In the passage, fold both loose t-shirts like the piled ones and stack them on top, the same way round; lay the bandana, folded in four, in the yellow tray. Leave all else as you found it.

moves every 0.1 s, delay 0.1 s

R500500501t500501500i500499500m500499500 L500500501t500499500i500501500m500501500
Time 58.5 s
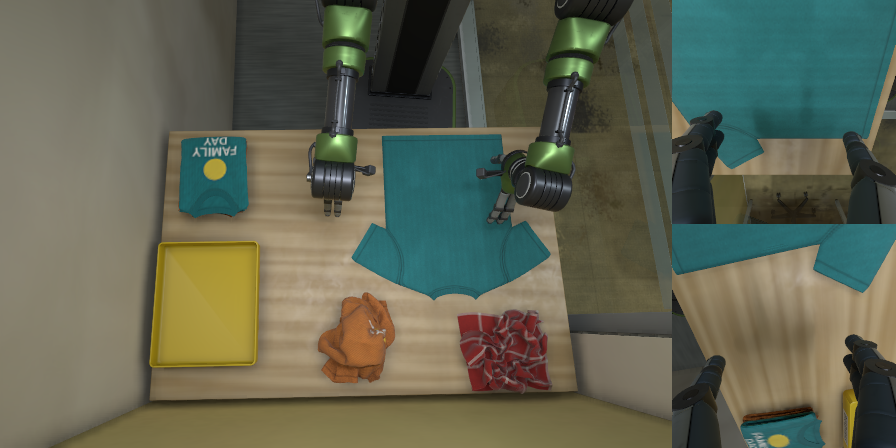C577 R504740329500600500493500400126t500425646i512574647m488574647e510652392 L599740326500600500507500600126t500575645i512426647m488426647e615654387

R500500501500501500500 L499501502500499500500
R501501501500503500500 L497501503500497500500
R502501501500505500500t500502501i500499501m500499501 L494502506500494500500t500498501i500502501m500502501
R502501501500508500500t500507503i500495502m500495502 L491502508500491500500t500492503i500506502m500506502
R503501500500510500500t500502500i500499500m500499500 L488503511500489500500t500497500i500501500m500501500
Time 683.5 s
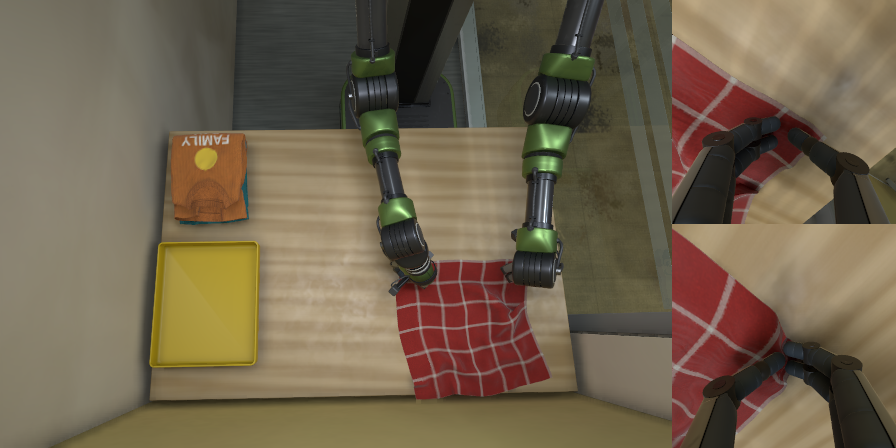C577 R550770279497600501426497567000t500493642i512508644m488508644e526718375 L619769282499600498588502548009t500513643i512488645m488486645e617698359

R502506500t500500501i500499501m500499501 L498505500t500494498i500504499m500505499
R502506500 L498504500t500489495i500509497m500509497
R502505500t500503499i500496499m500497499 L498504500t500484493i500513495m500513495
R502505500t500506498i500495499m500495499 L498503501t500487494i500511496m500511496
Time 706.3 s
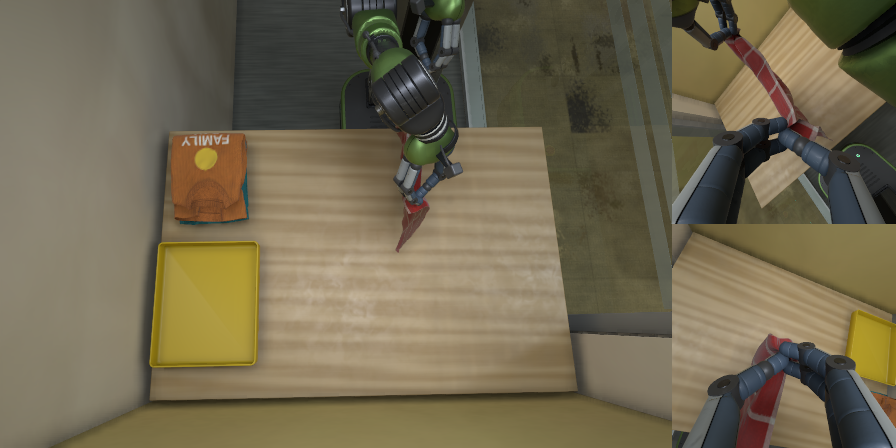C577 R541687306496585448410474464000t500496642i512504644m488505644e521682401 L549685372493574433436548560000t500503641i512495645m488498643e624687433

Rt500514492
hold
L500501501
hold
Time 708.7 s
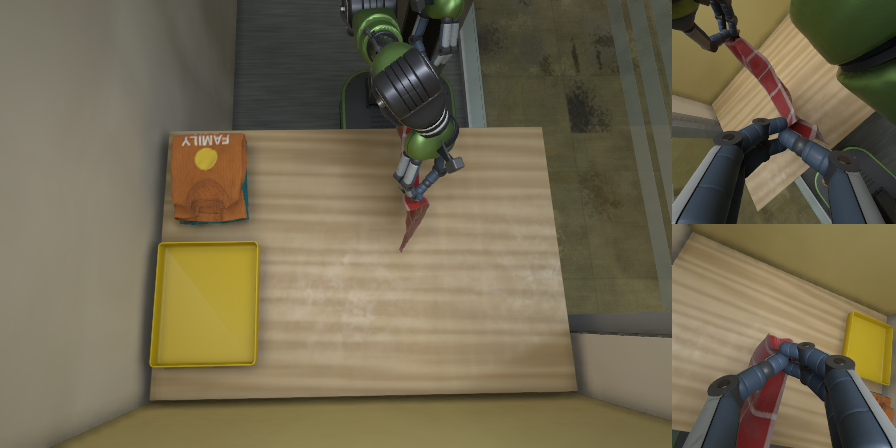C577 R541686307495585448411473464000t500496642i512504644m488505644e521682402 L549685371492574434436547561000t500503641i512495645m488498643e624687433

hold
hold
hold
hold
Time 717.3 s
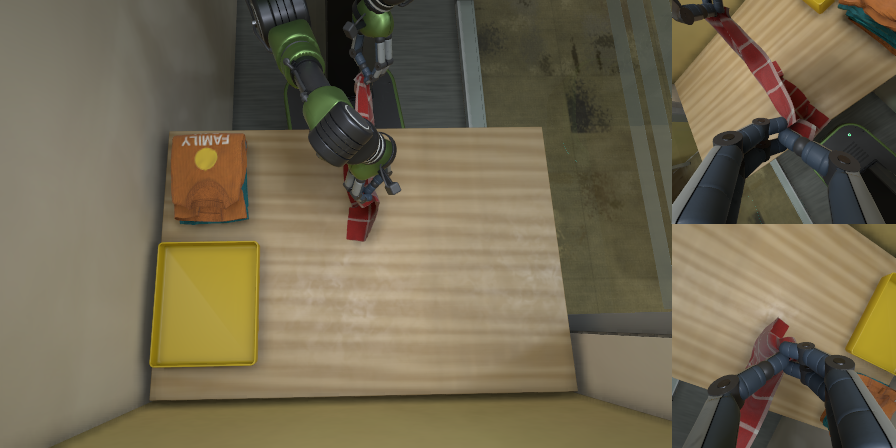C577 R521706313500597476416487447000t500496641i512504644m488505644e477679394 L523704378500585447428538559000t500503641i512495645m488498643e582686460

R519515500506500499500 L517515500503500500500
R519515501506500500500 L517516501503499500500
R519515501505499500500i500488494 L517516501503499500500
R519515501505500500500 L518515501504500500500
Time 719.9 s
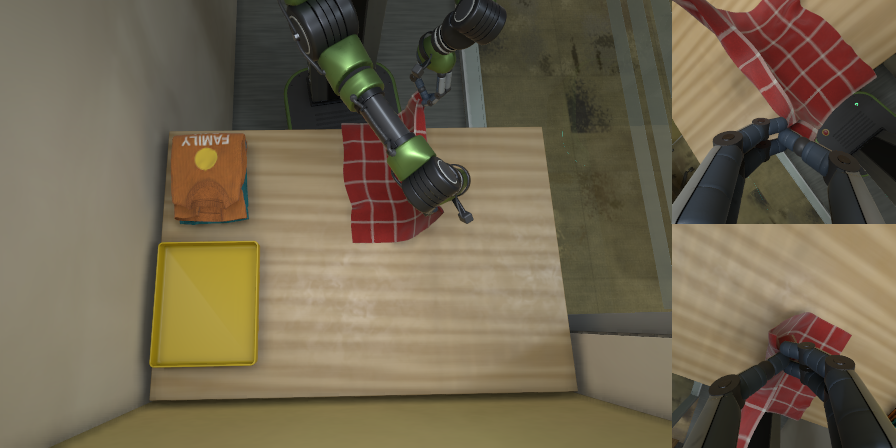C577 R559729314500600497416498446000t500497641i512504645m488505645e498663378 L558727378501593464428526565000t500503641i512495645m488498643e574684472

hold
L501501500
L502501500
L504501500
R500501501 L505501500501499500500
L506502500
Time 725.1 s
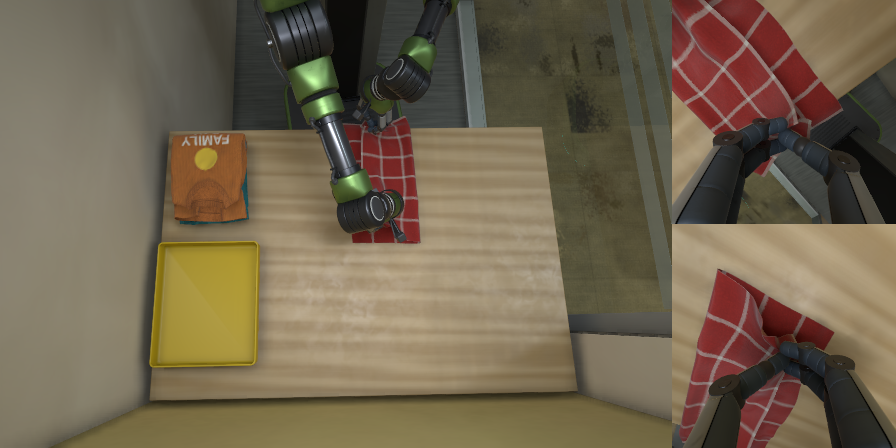C577 R531757310500600500416500445000t500497641i512504645m488505645e487663373 L529756375500598483428512569000t500503641i512495645m488498643e574687451

R498501501 L499502500500501500500
R497502501 L497503500
R496504501 L495504500500501499500
R496505500499499500500 L493505501500501499500
R495506500 L491507501500502499500
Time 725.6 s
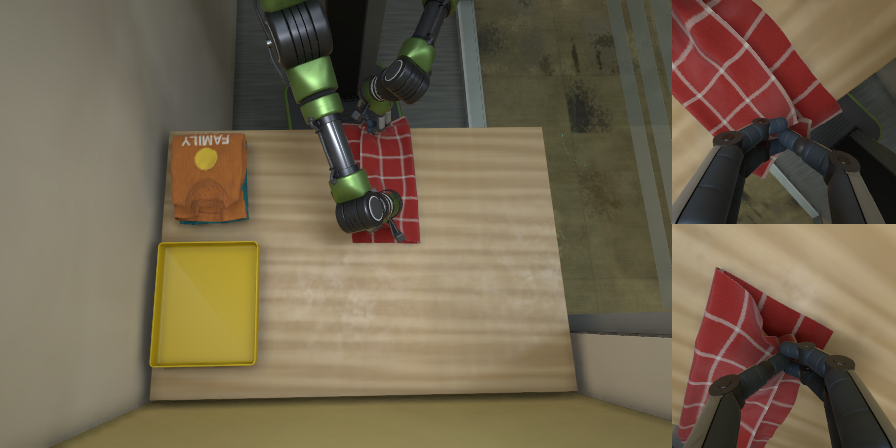C577 R530758311500600500416500445000t500497641i512504645m488505645e487663372 L528757374500598483429512569000t500503641i512495645m488498643e574687450

R494507501499498501500 L490507501501502499500
R493507501 L489508500501503500500
R493507501500498500500 L489508500501503500500
R493508501500498500500 L489508500501503500500
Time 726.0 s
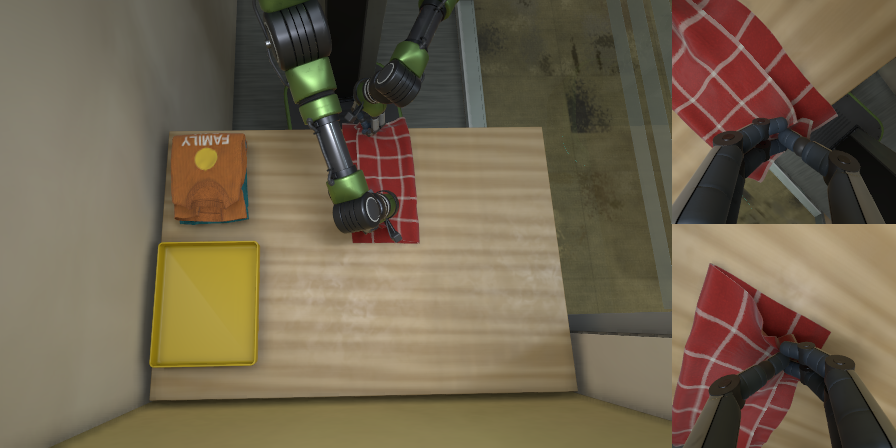C577 R528760310499600499417499444000t500497641i512504645m488505645e487663371 L524759374500599484431512572000t500503641i512495645m488498643e572687447

R494508500499498500500 L490508500501503499500
R494507500 L490508500501504499500
R494507500499498500500 L490508500501504500500
R494506501499498500500 L490508500501503500500
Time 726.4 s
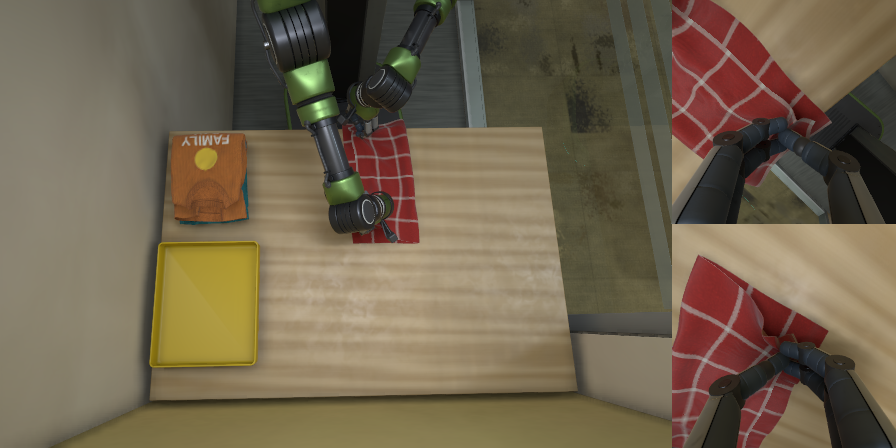C577 R526763310500600498418499442000t500497641i512504645m488505645e487662370 L521762374501599485434512574000t500503641i512495645m488498643e571687444

R495506501 L491506500500503500500
R496505501499499500500 L493505500
R497503500 L495504500500502500500
hold
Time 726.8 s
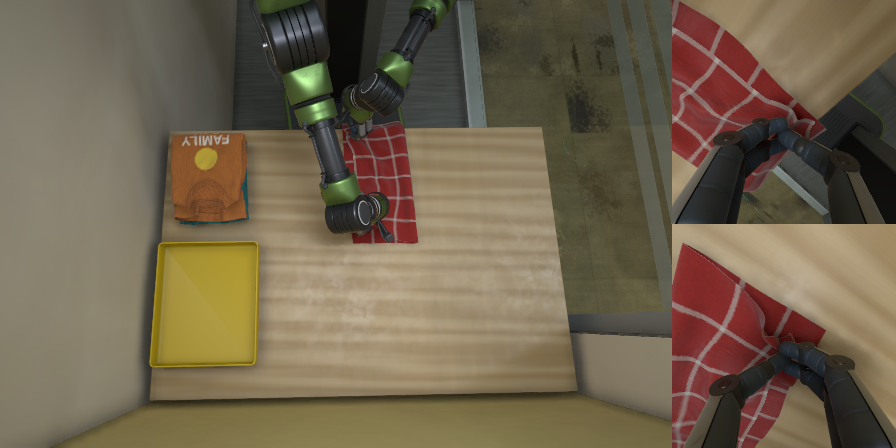C577 R524764310500600497420498441000t500497641i512504645m488505645e486661369 L518764374500599485437512577000t500503641i512495645m488498643e569687442

hold
R500501501
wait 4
Ri500487494 Lm500509496
Rt500509496i500492496m500491495 Lt500492497i500509496m500505498
R501501501t500497501i500502500m500501499 Lt500503502i500499499m500496501
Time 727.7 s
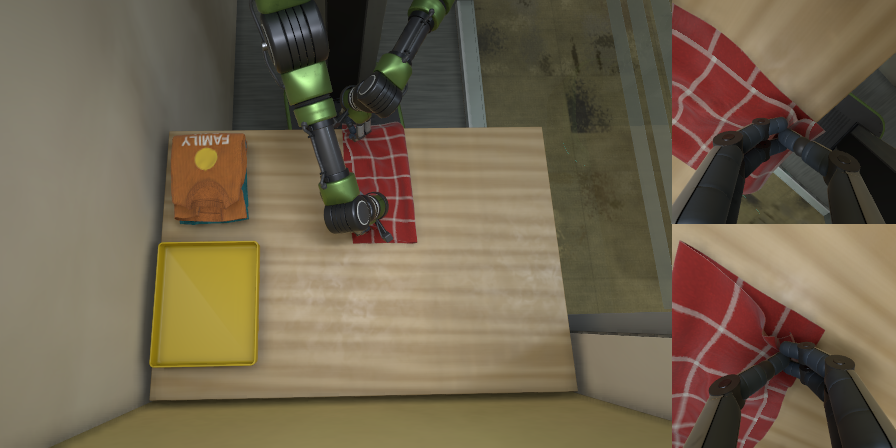C577 R524765310500600497420498440000t500497642i512504645m488505645e486661369 L517764373500599486438511577000t500503641i512495645m488498643e569687441

Rt500490504i500508502m500507502 L500501501501500500500t500511504i500492501m500490503
Rt500488504i500509502m500508502 Lt500512504i500491501m500490503
R500501501499499500500t500487503i500510501m500510502 Lt500512503i500490502m500490502
R500500501t500494501i500505500m500505500 Lt500506501i500494501
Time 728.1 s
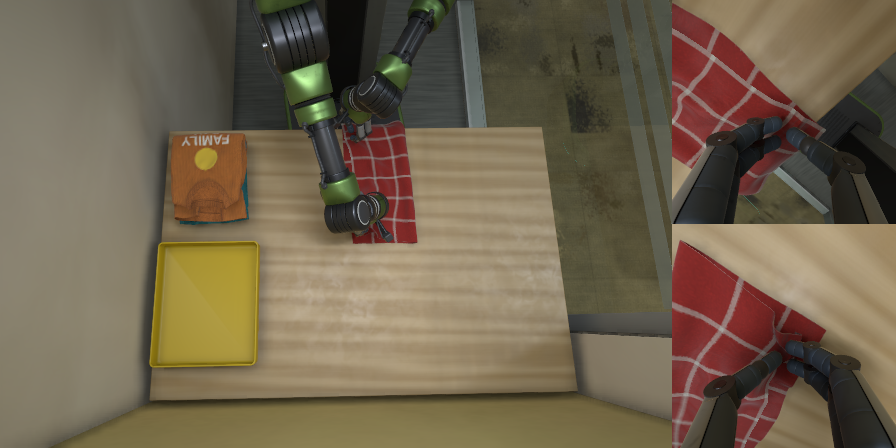C577 R524765310500600497420498440007t500487645i512512646m488511646e486661369 L517764373500599486438511577007t500513645i512488646m488489646e569687440

Rt500495500i500506500m500506500 L499500501t500505500i500495500m500494500
R500499501499500500500t500497500 L499499501t500504500i500496500m500495500
R499498501t500495500i500505500m500506500 L499498501t500505500i500495500m500495500
R499498502498500500500 L499497501t500504500i500496500m500496500
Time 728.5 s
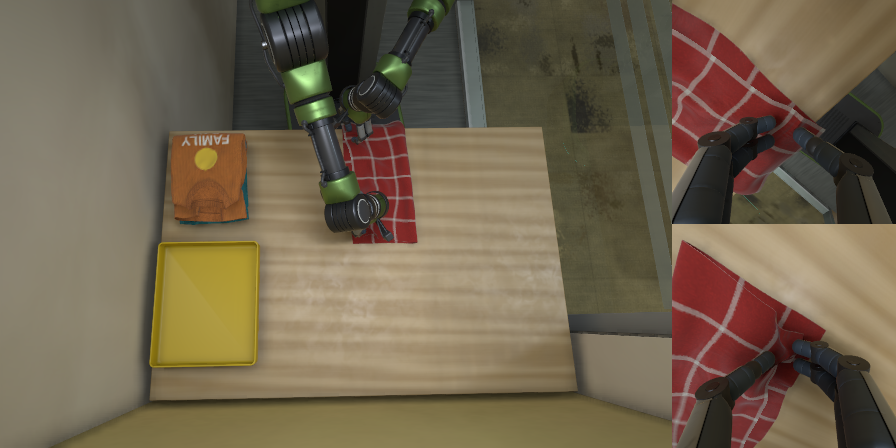C577 R524764311500600495420497440021t500480646i512519647m488518647e485663371 L517764373500599487438511577022t500520645i512481646m488481646e569687440

R499496502t500496500i500504500m500504500 L499496502499500500500t500504500i500496500m500496500
R498493503497500500500t500497500i500504500m500504500 L500494503498501500500t500504500i500496500m500496500
R497489503497499500500t500497500i500504500 L501490504496502501500m500496500
R497486505496498500500t500497500i500504500m500503500 L501487504495503502500t500503500i500497500m500496500
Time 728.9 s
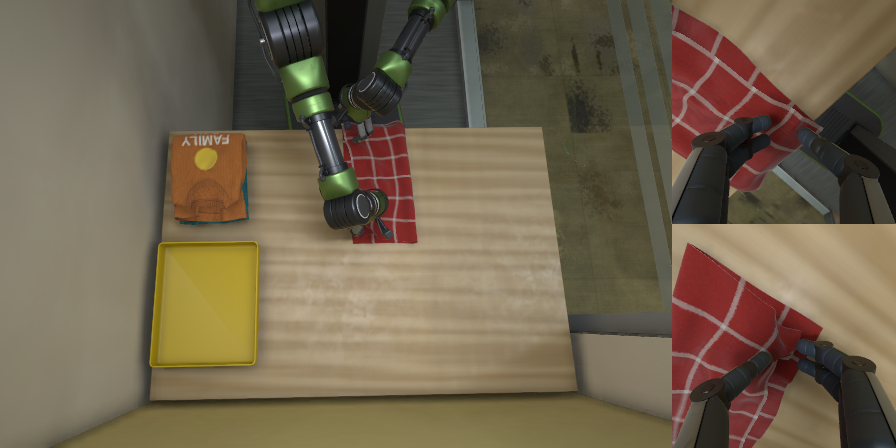C577 R524763311500600493420496440029t500476646i512523646m488523647e484667376 L517762374500599485438512578030t500524645i512477646m488477646e569687441

R496483505496498500500 L501486504494504502500
R497484506495498500500t500498500m500502500 L501486503494504502500i500498500
R497486505496499500500 L501489503495504501500
R498490504497499500500 L501491502496503501500
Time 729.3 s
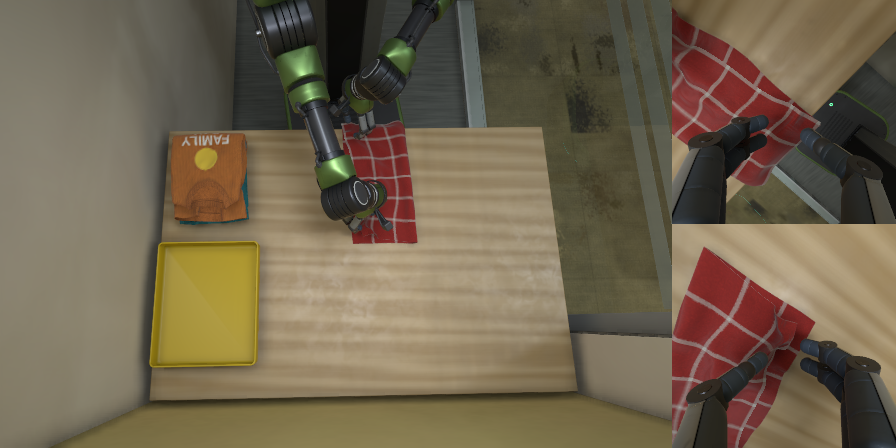C577 R522757312500599488422492438035t500473646i512526647m488525647e481673384 L517757375497598478441516579035t500527645i512475647m488474647e572687446

hold
R499498501
hold
hold
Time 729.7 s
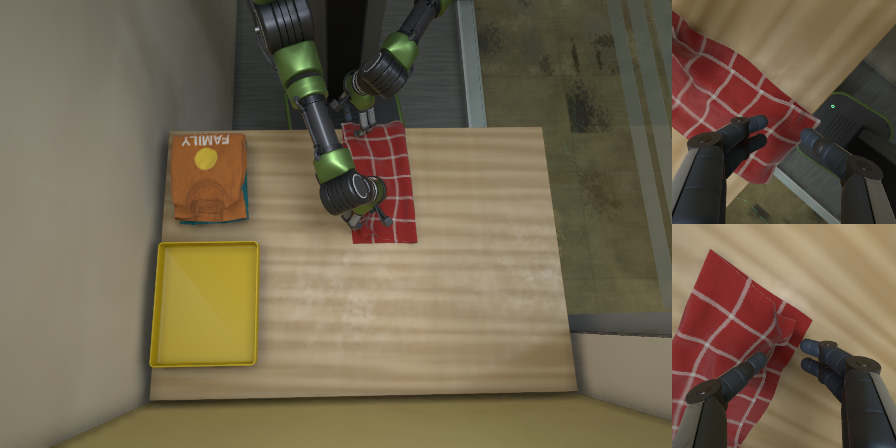C577 R522754313500599486422491438036t500473646i512526647m488526647e479676388 L517755375496597476443517580035t500527645i512474647m488474647e573687448

hold
R498498503498498500500t500499500i500501500m500501500 L503498502498501501500t500501500i500499500m500499500
R495493507497496500500t500498500i500502500m500502500 L507495504496503501500t500502500i500498500m500498500
R491488512494493499500 L513491506493505502500
R487484517492491499500t500498500i500503500m500503500 L517488507490507502500t500503500i500497500m500497500
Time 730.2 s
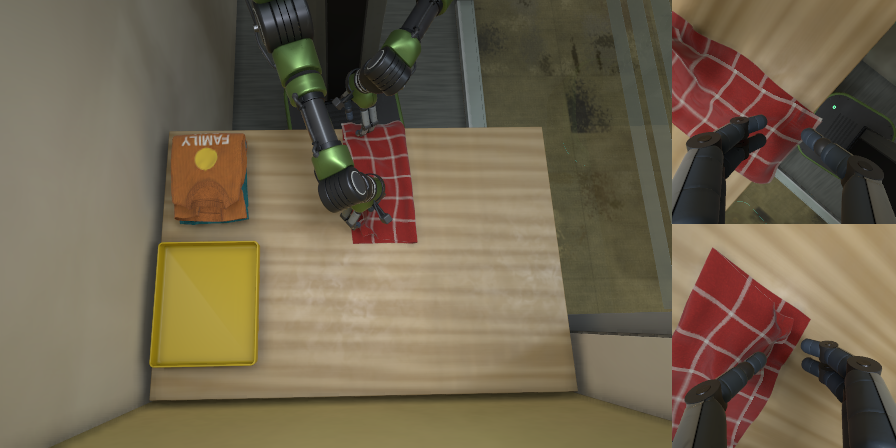C577 R520752315501598483425489435038t500471646i512527647m488527647e478678392 L519753376493596472445520581038t500528645i512473647m488473647e575687452

R484482523490489499500t500498500i500502500 L521489509487509501500m500498500
R483483527489487499500t500498500i500502500m500502500 L523492510485510501500t500503500i500497500m500497500
R481485530489487499500 L525497511485512500500
R480488532488487500500t500498500i500502500m500502500 L525500512485513499500t500502500i500498500m500498500
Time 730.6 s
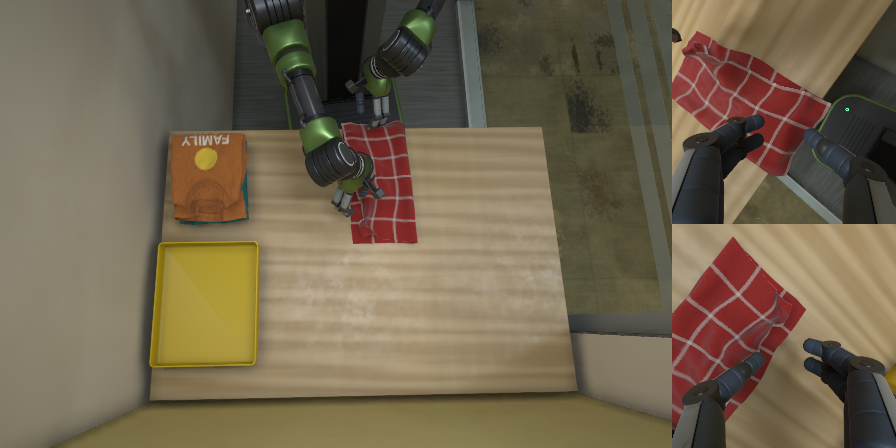C577 R515746322506596472434483427042t500470646i512529647m488529647e473683404 L526750378488591459453531583044t500531645i512470647m488470647e580686460

R479490535488487500500 L525502513485513497500m500498500
R480492537488487501500t500498500i500502500m500502500 L524503514484513497500t500502500i500498500m500498500
R482494538488488501500 L522503513485512496500
R486496539487488501500t500498500i500502500m500502500 L520503513485512496500t500502500i500498500m500498500
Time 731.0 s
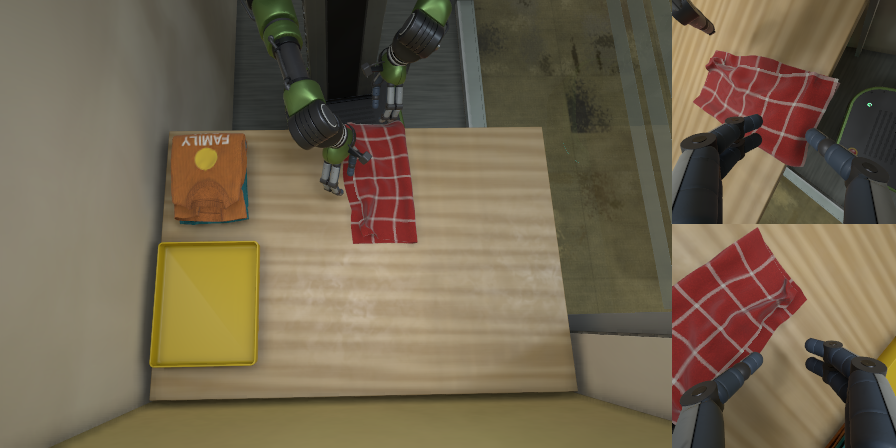C577 R508742334511591459446471421046t500468646i512531647m488531647e467687422 L535750382483582445468548582047t500533645i512468647m488468647e585683474

R491499539487487502500 L516505512486510496500
R495501539487487503500t500498500i500502500m500502500 L514506511487509496500t500502500i500498500m500498500
R498503539488486503500 L512509510488507496500
R499505539488485504500t500498500i500502500m500502500 L511511510489507496500i500498500
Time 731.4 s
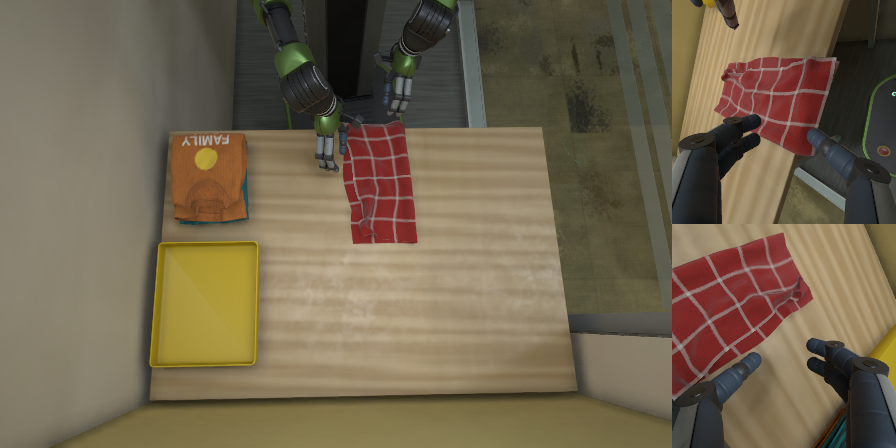C577 R505741347517583447460457419050t500466646i512533647m488533647e460686441 L540751386479573435481563576051t500535645i512467647m488467647e589678484

R499506539487485505500 L509514509489506496500t500501500m500499500
R499507539487485505500m500502500 L508515509489505496500
R499509539487487505500i500501500 L506516508490504496500
R499510539487489506500 L505515507491504496500
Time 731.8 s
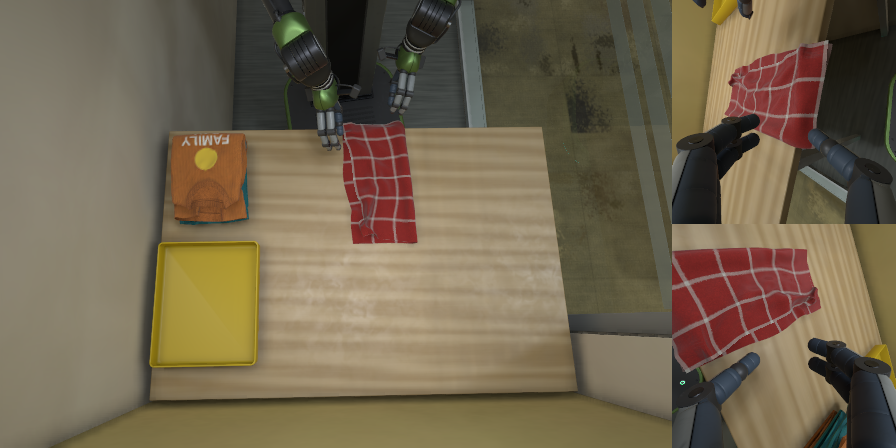C577 R505743363523574437480441422053t500465646i512534647m488535647e448681460 L544756389477563426490574566053t500536645i512465647m488466647e594675490

R501512539488491506500 L504515505493503497500
R503514538488492506500 L502514504494502497500
R507518539489493506500 L501513503495502497500
R510522539490494505500 L501512502495502497500
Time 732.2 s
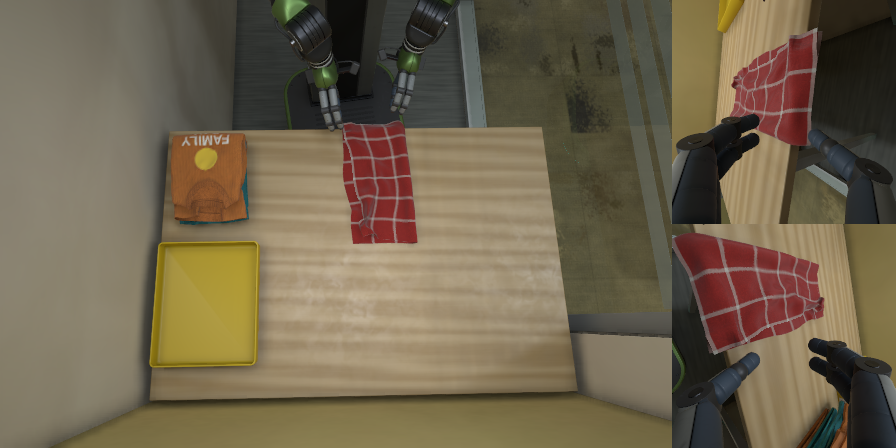C577 R506748377525566429493428431053t500465646i512535647m488535647e431675462 L545761391477558422496580560053t500536645i512465647m488466647e597674489

R514526536490495504500 L501513501496502498500
R515529532490496504500 L501513501496501499500
R514532523490497503500 L501515501496501499500
R512533514491498502500 L501516500495500499500
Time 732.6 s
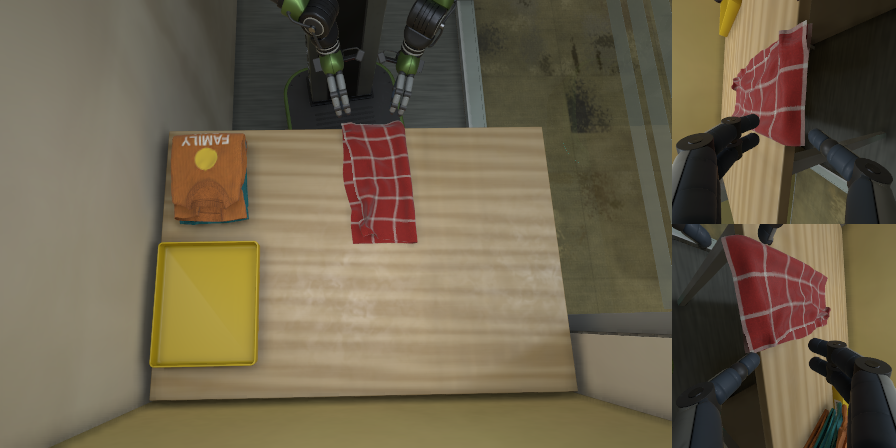C577 R510756387525559423500421439053t500465646i512535647m488535647e421675448 L545764391477554419498583556053t500536645i512465647m488466647e599674487

R509534507492499501500 L501516499495500499500
R507533503493500500500 L501515497496500500500
R504528500495500500500 L500513497497500500500
R502522499496500500500 L500511497498500500500
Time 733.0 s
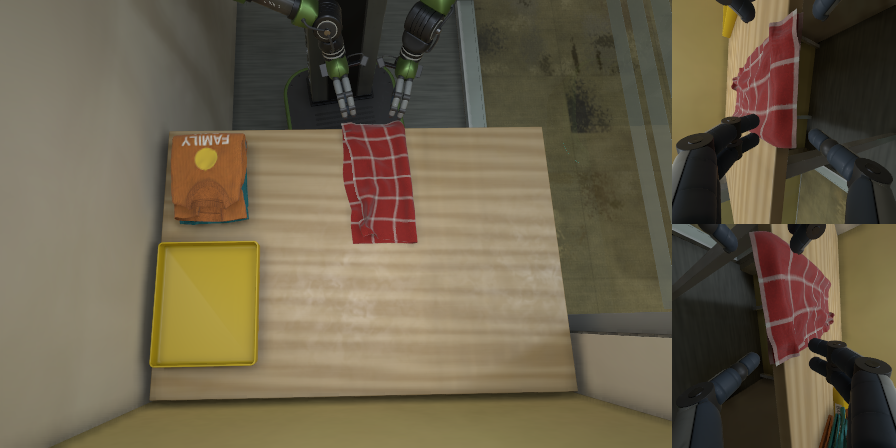C577 R513767390525550417501415448053t500465646i512535647m488535647e426679435 L546770390477550417499586552053t500536645i512465647m488466647e599676484

R501514499 L500507498
L500503499499500500500
hold
hold
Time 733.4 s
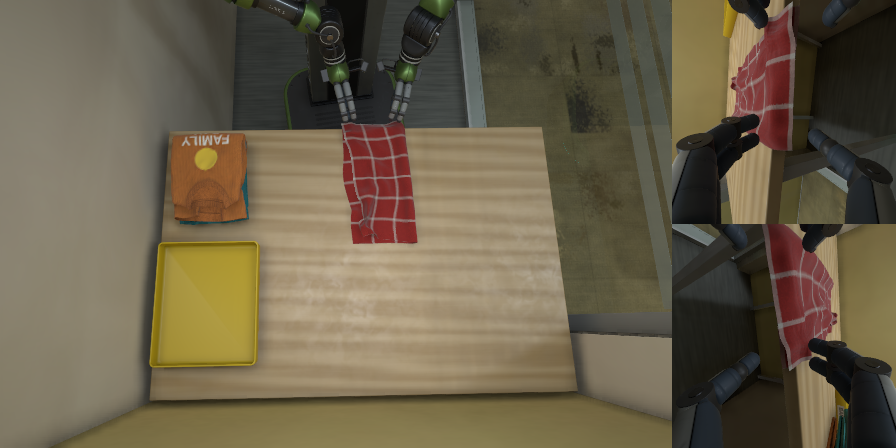C577 R514772389525548416501413450053t500465646i512535647m488535647e429680433 L546772390477549416499587550053t500536645i512465647m488466647e598677483

hold
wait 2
L501502499
R500501499
hold
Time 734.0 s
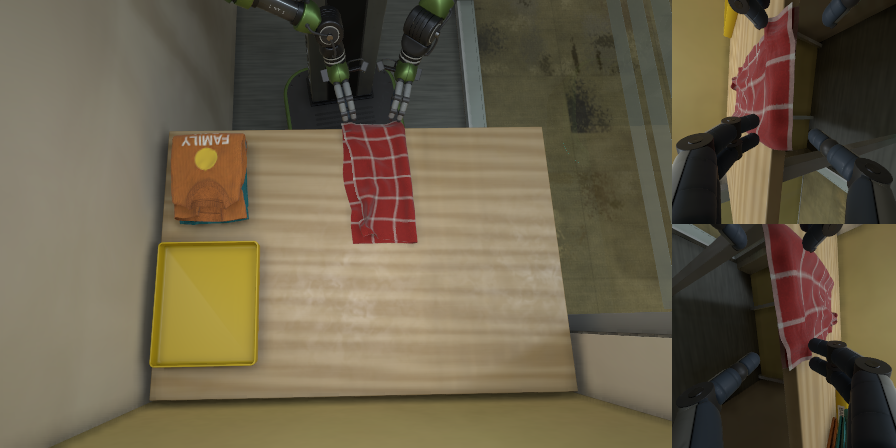C577 R514772389525548416501413450053t500465646i512535647m488535647e429680433 L546772390477548416499587550053t500536645i512465647m488466647e598677483

hold
hold
R500501499 L500501498
R500502497 L500501496
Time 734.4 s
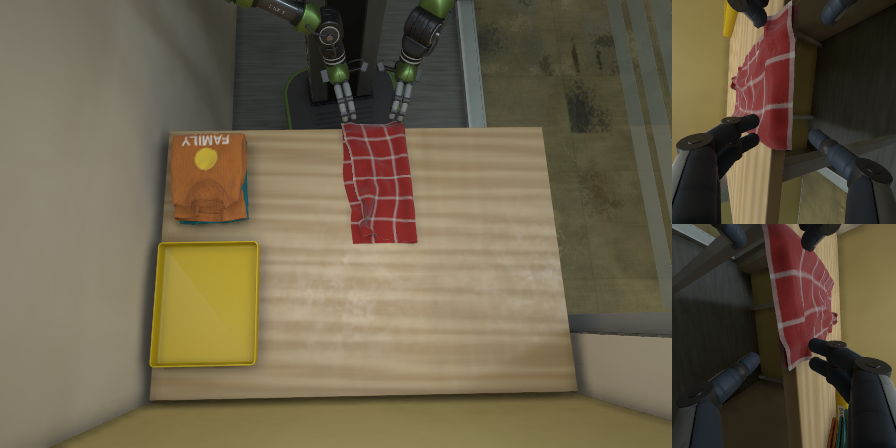C577 R514772389525548416501413450053t500465646i512535647m488535647e429680434 L546772389477548416499587550053t500536645i512465647m488466647e598677483

R500502494 L500501494
R500502492 L500502493
R500503491 L500503491
R500504491 L500504490
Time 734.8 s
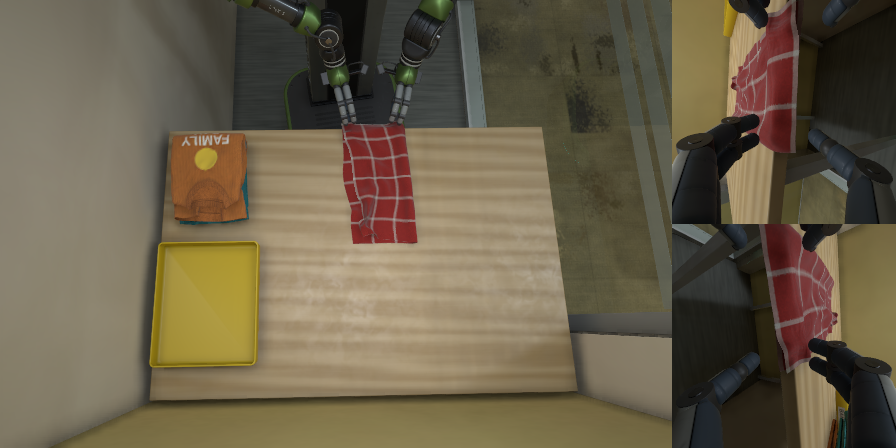C577 R514772387525548416501413450053t500465646i512535647m488535647e430681435 L546772387477548416499587550053t500536645i512465647m488466647e596677483

R500505490 L500504489
R500505490 L500505489
R500506490 L500506490
R500507490 L500507490
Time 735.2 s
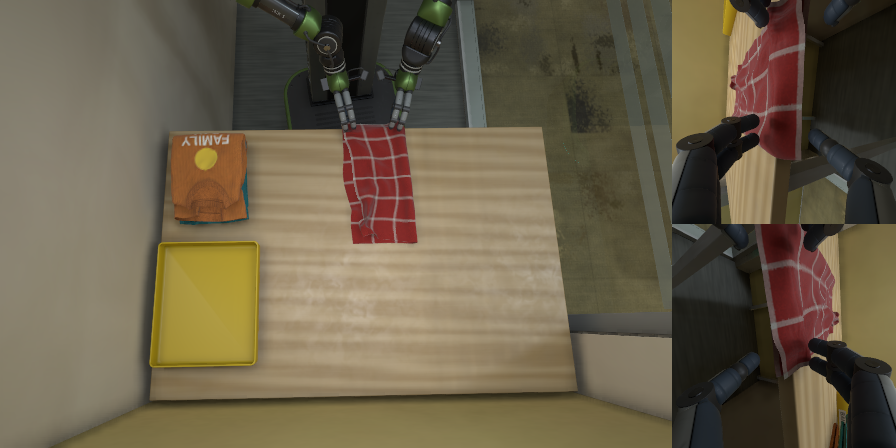C577 R514773383525548416501413450053t500465646i512535647m488535647e432681438 L546773383477548416499587550053t500536645i512465647m488466647e592679482

R500508492 L500508492
R500508495 L500508495
R500507498 L500507499
R500506500 L500506500
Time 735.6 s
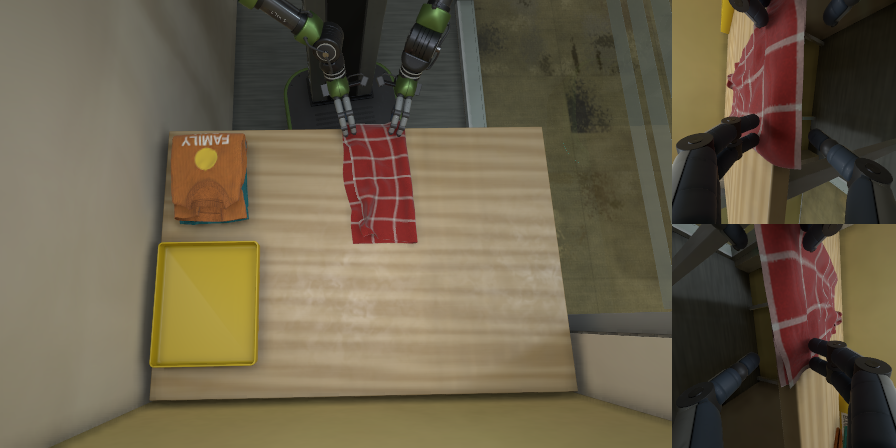C577 R514776381525548416501413450053t500465646i512535647m488535647e434682440 L546776381477548416499587550053t500536645i512465647m488466647e589680480

hold
hold
hold
R500502500 L500503500
R500503500
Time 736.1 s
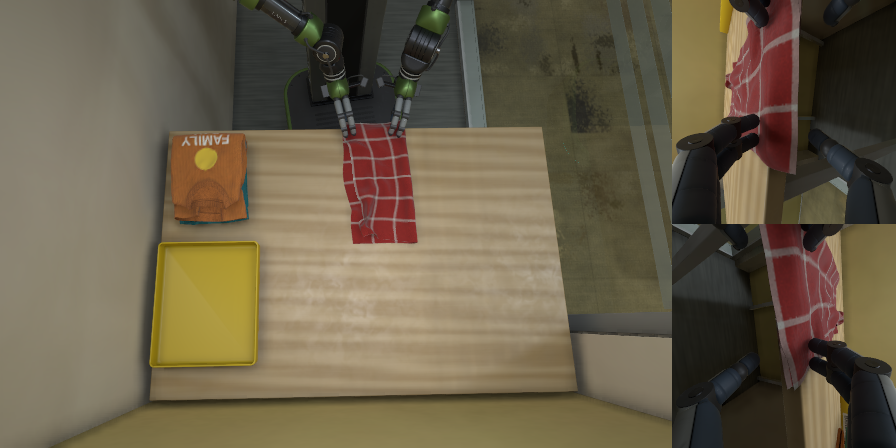C577 R514777381525548416501413450053t500465646i512535647m488535647e435682440 L546777381477548416499587550053t500536645i512465647m488465647e588680479

R500503500 L500503500
hold
Rm500499500
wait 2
R500502500 L500502500
R500503500 L500502501
R500503502m500498500 L500502502
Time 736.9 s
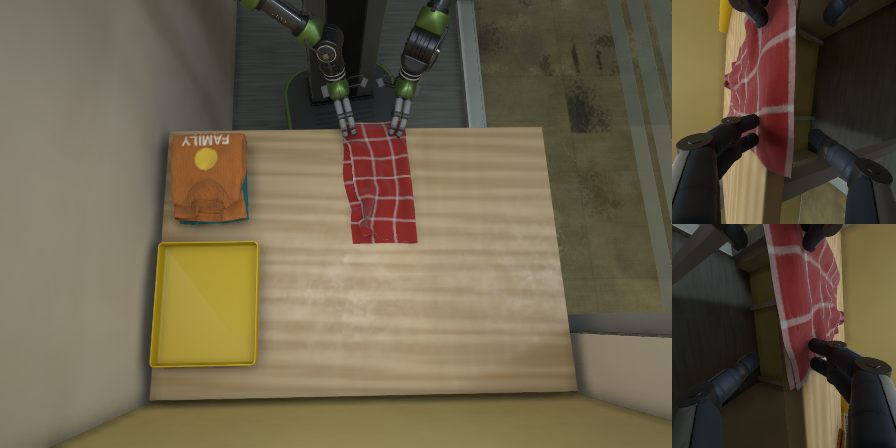C577 R514777381525548416501413450053t500465646i512535647m488536647e436682440 L546777381477548416499587550053t500536645i512465647m488465647e588681479

R500502504 L500502504
R500502505 L500502505m500502500
R500501506m500496500 L500501506
R500501506 L500501506
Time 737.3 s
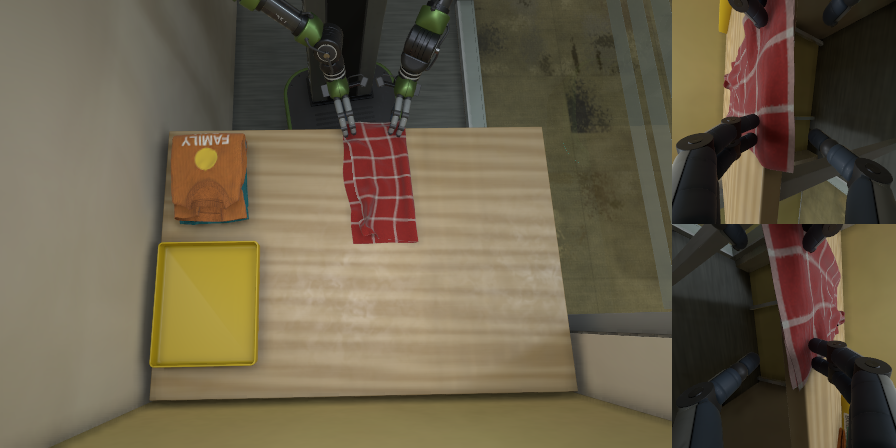C577 R514778382525548416501413450054t500465646i512535647m488537647e435682439 L546778382477548416499587550054t500536645i512465647m488463647e589680479

R500501506m500495499 L500501506m500503500
R500502505m500494499 L500501505m500504500
R500502505 L500501505
hold
